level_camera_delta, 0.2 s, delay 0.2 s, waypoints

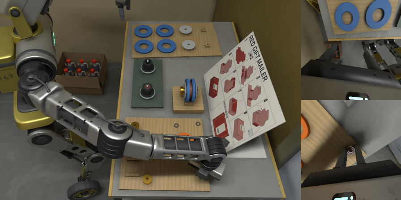R 187 885 324, 0 100 0, 86 0 -50, 25. L -125 768 1123, 0 100 0, -27 0 -96, 83. Base. Camera 909, 0 80 60, 100 0 0

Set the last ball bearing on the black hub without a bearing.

R499491502500499500492 L500499500
